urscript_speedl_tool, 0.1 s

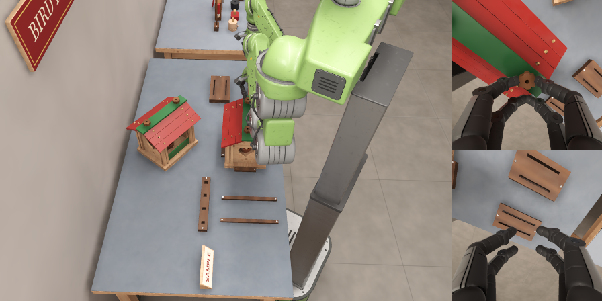R 135 1054 1409, 0 100 0, -42 0 91, 32, tips 18 -24 146, 18 24 146, -18 24 147, -18 -24 146. L 118 1024 1095, 0 100 -1, -58 1 82, 20, tips 19 18 146, 18 -18 146, -18 -5 146, -18 4 146. Base. Camera 1254, 1 78 62, 100 -1 0

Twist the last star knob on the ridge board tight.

speedl(in_tool([0.000, 0.000, 0.000, 0.00, 0.00, 0.00]), a=5) # right
rq_move(189) # right
set_thumb([0.000, 0.000, 0.000]) # right
set_index([0.000, 0.000, 0.000]) # right
set_middle([0.000, 0.000, 0.000]) # right
set_ring([0.000, 0.000, 0.000]) # right
speedl(in_tool([-0.003, -0.011, -0.001, 0.00, 0.01, 0.89]), a=5) # left
rq_move(245) # left
set_thumb([0.000, 0.000, 0.000]) # left
set_index([0.000, 0.000, 0.000]) # left
set_middle([0.000, 0.000, 0.000]) # left
set_ring([0.000, 0.000, 0.000]) # left
set_base([0.000, 0.000, 0.00])
